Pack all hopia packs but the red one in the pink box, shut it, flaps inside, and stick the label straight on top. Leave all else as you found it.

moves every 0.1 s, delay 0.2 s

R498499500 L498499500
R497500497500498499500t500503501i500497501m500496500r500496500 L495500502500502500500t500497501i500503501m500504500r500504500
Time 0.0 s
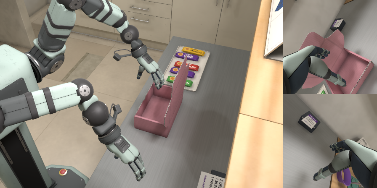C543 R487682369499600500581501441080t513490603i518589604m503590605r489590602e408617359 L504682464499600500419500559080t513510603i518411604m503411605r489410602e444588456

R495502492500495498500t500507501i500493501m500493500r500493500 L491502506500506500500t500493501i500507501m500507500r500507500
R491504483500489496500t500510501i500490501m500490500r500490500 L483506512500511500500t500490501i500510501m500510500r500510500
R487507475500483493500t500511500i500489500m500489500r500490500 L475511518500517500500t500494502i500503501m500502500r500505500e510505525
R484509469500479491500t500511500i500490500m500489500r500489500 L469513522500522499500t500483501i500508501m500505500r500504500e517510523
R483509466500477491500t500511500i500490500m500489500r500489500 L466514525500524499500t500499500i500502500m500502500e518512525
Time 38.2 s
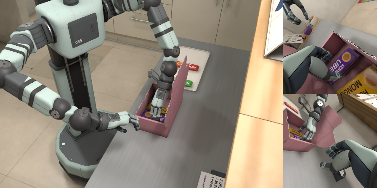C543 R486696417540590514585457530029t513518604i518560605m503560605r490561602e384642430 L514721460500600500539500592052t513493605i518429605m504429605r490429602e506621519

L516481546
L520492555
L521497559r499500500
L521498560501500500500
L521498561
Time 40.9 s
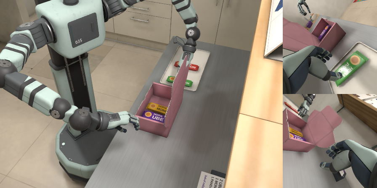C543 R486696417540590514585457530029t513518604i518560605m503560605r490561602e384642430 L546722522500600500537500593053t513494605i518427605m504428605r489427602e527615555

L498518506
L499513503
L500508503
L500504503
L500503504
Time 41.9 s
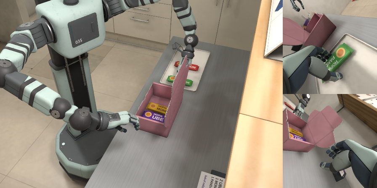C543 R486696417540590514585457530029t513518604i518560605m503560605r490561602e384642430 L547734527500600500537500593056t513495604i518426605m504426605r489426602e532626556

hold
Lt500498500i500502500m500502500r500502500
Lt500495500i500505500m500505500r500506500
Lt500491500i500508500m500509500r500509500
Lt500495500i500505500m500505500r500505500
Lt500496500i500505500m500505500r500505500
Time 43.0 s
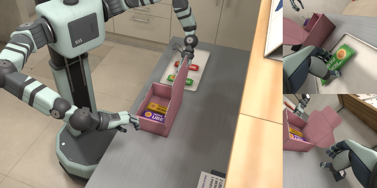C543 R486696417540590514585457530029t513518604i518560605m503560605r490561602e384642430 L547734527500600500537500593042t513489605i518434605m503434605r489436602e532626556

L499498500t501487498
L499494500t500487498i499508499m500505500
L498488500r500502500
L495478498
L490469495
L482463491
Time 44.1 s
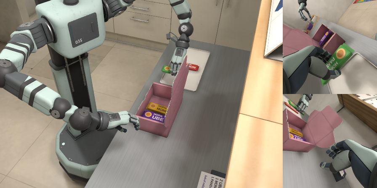C543 R486696417540590514585457530029t513518604i518560605m503560605r490561602e384642430 L537713520500600500537500593039t513487604i517435605m503435605r490435602e520606553

L480500447
L480501447
L480502449
L483501454
L487500466499500500500
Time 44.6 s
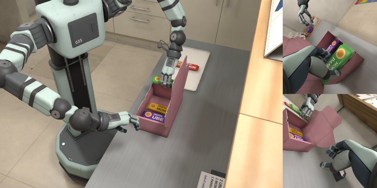C543 R486696417540590514585457530029t513518604i518560605m503560605r490561602e384642430 L524710493500600501538499593039t513487604i517435605m503435605r490435602e510604538

L492500479
L496500491
hold
hold
hold
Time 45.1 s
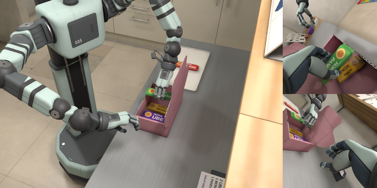C543 R486696417540590514585457530029t513518604i518560605m503560605r490561602e384642430 L518711476500600501538499593039t513487604i517435605m503435605r490435602e505608530

hold
hold
L501499502
hold
hold
Lt499487498i501507499
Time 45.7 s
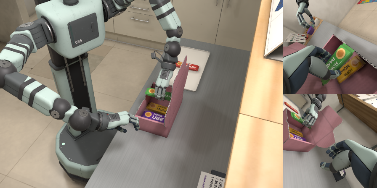C543 R486696417540590514585457530029t513518604i518560605m503560605r490561602e384642430 L519711476500600500538500593039t513487604i517435605m503435605r490435602e506608530

hold
hold
L502505500500502500500
L505513499500504500500
L504525500
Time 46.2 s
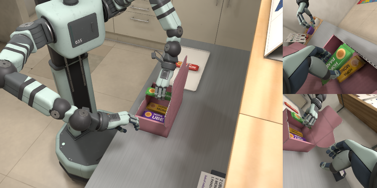C543 R486696417540590514585457530029t513518604i518560605m503560605r490561602e384642430 L519711476500600500538500592039t512487604i518435605m503435605r490435602e506608530

L502533500499501500500
L501533500
L500528501
L499520502500500500500
L499511501
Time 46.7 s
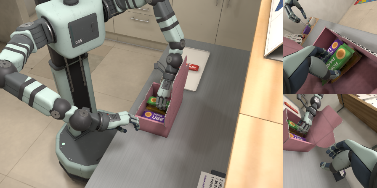C543 R486696417540590514585457530029t513518604i518560605m503560605r490561602e384642430 L521727476500600500542500591039t512487604i518435605m503435605r490435602e512621525

L499504501
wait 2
L500500501t500490499i500505500m500504499r499502500
L500501501t500497500i500502500m500501500r500501500
Lt500501500i500499500m500499500r500499500
hold
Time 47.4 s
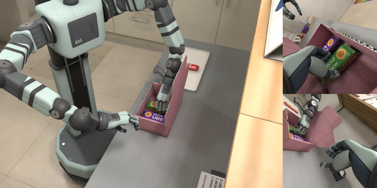C543 R486696417540590514585457530029t513518604i518560605m503560605r490561602e384642430 L520731476500600500542500591040t512488605i518435605m503435605r489435602e513624524

Li500499500m500499500r500498500
L500499502t500501500i500499500m500499500
L499490502t500503500i500497500m500497500r500497500
L498479502t500505500i500494500m500495500r500494500
L498467502t500504500i500496500r500495500
L497458503t500502500i499498500
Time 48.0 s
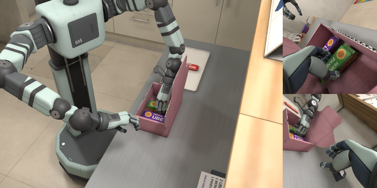C543 R486696417540590514585457530029t513518604i518560605m503560605r490561602e384642430 L520729476500600500542500591044t512490605i518433605m503433605r489433602e513623524

L495456508
L493461514
L492470517
L492482515
L496491509
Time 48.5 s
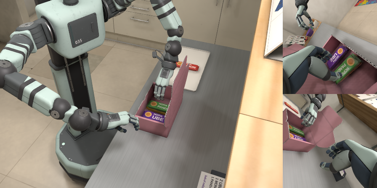C543 R486696417540590514585457530029t513518604i518560605m503560605r490561602e384642430 L518709479500600500541500591052t512493605i518429605m503429605r489428602e506606532

L499498504
hold
L500500501
B500500501
B498496508
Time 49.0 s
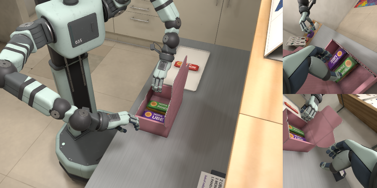C543 R486696417540590514585457530029t513518604i518560605m503560605r490561602e384642430 L516704483500600500541500591052t512493605i517429605m503429605r489428602e503601535

B493489522
B488482537
B485476549
B483471559
B481468566
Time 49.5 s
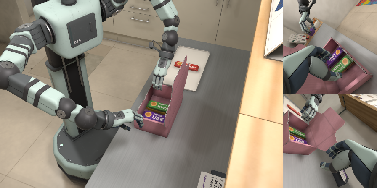C543 R490697421539591517583458535029t513518604i518560605m503560605r490561602e387642428 L516704489500600500535500593052t512493605i517429605m503429605r489428602e499601540

B481467569
B481467567
B482469563
B484474555
B488480543
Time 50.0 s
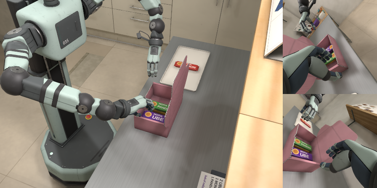C543 R500696439534590526572457555029t513518604i518560605m503560605r490561602e399642420 L508704511500600500511500599052t512493605i517429605m503429605r489428602e480601557

B492486529
B496493515
hold
hold
hold
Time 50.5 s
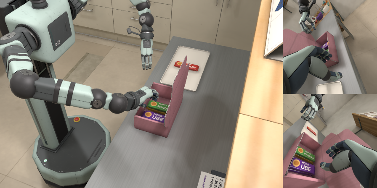C543 R503696450530590531563457565029t513518604i518560605m503560605r490561602e407642417 L501704523500600500497500600052t512493605i517429605m503429605r489428602e467602564

hold
hold
hold
hold
hold
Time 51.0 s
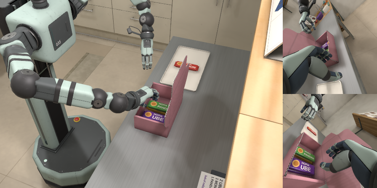C543 R504696450530590530563457565029t513518604i518560605m503560605r490561602e406642417 L502704523500600500497500600052t512493605i517429605m503429605r489428602e467601564

hold
hold
L499500500
L499501498499500500500
L499504495497500501500e509507510
L499506492495500502500e514510519
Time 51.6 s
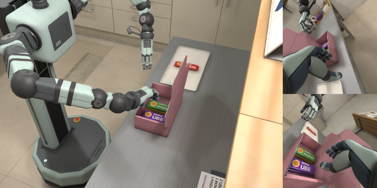C543 R504696450530590530563457565029t513518604i518560605m503560605r490561602e406642417 L502704523500600500497500600052t512493605i517429605m503429605r489428602e467601564

L499506489493499502500e517513523
L501505487492498501500e518517527
L504503485490497500500e519521532
L507500486489496500500e518525536
L512496489489495500500e516527539
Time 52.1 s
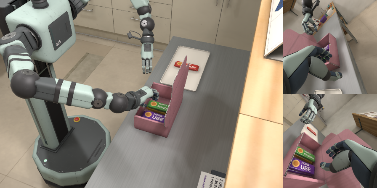C543 R504696450530590530563457565029t513518604i518560605m503560605r490561602e406642417 L501707517497599490495510599052t512493605i517429605m503429605r489428602e474607574

L517492493490493499500e513530541
L523488500490491498500e508530542
L527485508491489497500e504531542
L530484515492488497500e499530542
L531485521494488497500e496528536
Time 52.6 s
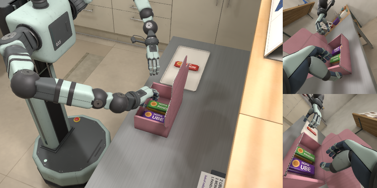C543 R504696450530590530563457565029t513518604i518560605m503560605r490561602e406642417 L510705511500596471485529594052t512493605i517429605m503429605r489428602e481621596

L531487527495488497500e493525533
L527488529496489497500e491520529
L522491528498490497500e492517522
L517493524499492498500e493514517
L511495517499495499500e496509509
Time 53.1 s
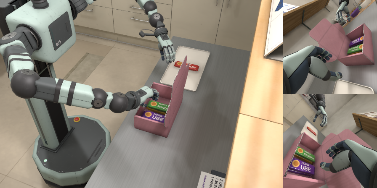C543 R504696451530590530563457565029t513518604i518560605m503560605r490561602e406642417 L527697522513591462466541585052t512493605i517429605m503429605r489428602e478635616

L505497509500497499500e498504504
hold
hold
hold
hold
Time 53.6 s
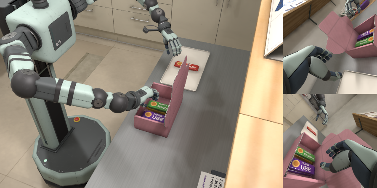C543 R504696451530590530563457565029t513518604i518560605m503560605r490561602e407642417 L533696530519591462460542581052t512493605i517429605m503429605r489428602e476640623

hold
L498499499
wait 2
R499495501500503500500t500501500r500499500 Li500499500m500499500
R500489501500506501500t500504500i500496500m500496500r500496500 Lt500504500i500496500m500496500r500496500
R501481502499511502500t500505500i500495500r500495500 Lt500507500i500492500m500492500r500492500
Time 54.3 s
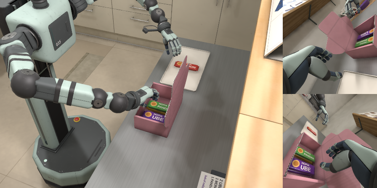C543 R504696451530590530563457565029t513518604i518560605m503560605r490561602e406642417 L533695530519591462460542581052t512493605i517429605m503429605r489428602e476639622

R502474504499516503500i500495500m500495500r500495500 Lt500510500i500490500m500490500r500490500
R502470504499518504500t500504500i500495500m500495500r500495500
R503467504498519504500t500503500i500495500m500495500r500495500
R503467505498520504500t500503500i500495500m500495500r500495500
R504467505498520504500t499503500i500495500m500495500r500495500
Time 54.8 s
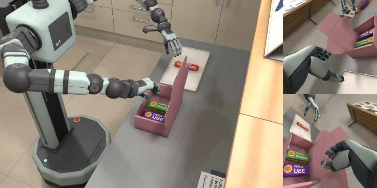C543 R505685451532592522579462548019t513523604i518555605m503555605r490555602e402634417 L533695529519591462460542581071t512502605i518418605m503419606r489418602e476639622

R504468504498520503500t499504500i500495500m500495500r500495500
R505467505499520503500t500504500i500495500m500495500r500494500
R507470505499520504500t500504500i500494500m500495500r500494500e515476521
R511474506499520505500t500504500i500494500m500495500r500495500e522477527
R518481507499520505500t500504500m500496500e529480534
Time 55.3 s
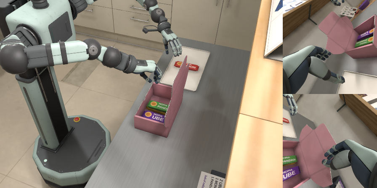C543 R508668453531595507594469516006t512528604i518547606m503548605r490547602e403620423 L533695530519591462460542581073t512504605i518417605m503418605r489417602e476639622

R525486508500520505500t500504500m500497500
R530490509501519505500t500505500
R531494510501518505500t500502500
R528498510500514504500t501509497i499494498m500497499
R523501509500510502500t501511496i499493497m500497498
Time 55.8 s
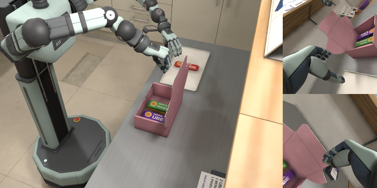C543 R520658456521598496595478479000t513533605i518543606m503542605r490543602e420610442 L533696530519591462460542581073t512504605i518417605m503418605r489417602e476639622

R515501506t500504499i500497499m500499500
R507502504500502500500t501503499i500497499
R502501501 L497498499500500500500
Rt501503499m500499499 L498498499
hold
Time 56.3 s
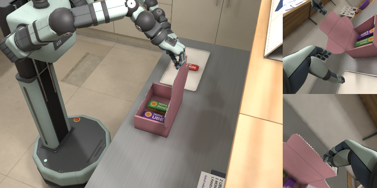C543 R531659461516599494591483463000t512535604i518543606m503541605r490543602e433613461 L533696530519591462460542581073t512504605i518417605m503418605r489417602e476639622

hold
hold
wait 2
R497500498
hold
hold
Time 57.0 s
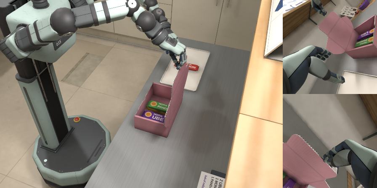C543 R532659461516598494591483463000t512535604i518542606m503541605r490543602e433613461 L533695530519591462460542581073t512504605i518417605m503418605r489417602e476639622

hold
hold
hold
Ri500497499
hold
hold
hold
hold
hold
hold
Ri499497499
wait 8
Ri500498499
Rt500503499
Rt500502499
hold
hold
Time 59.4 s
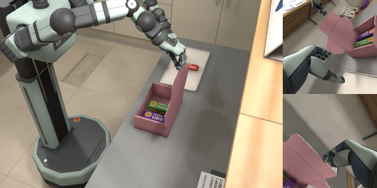C543 R532659461516598494591483463000t512534605i518541605m503541605r490543602e433613461 L533695530519591462460542581073t512504605i518417605m503418605r489417602e476639622

R498500499
R498502497t501504498
R499504496
R499505497
R498505499
R497504500
R495503501
